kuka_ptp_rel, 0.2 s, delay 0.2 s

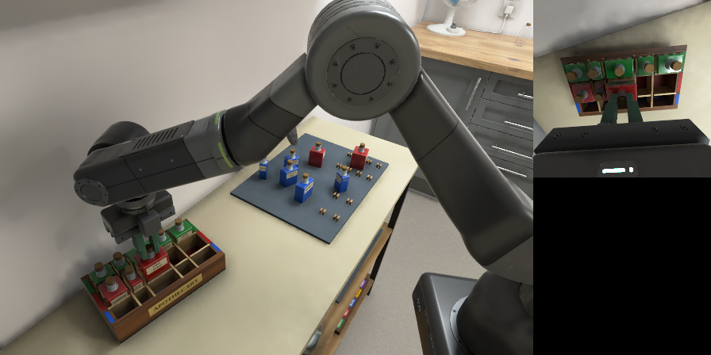R joints -3 57 57 0 66 39, 707 -34 113, 0 0 -100, -59 -80 0, 15. Torso joints 470. Base. Camera 432 375 638, 10 -79 -61, -99 -16 4

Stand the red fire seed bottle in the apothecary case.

PTP_REL {A1 0.08, A2 0.58, A3 0.17, A4 0.01, A5 -0.66, A6 -0.07}
GRIP(25.7)
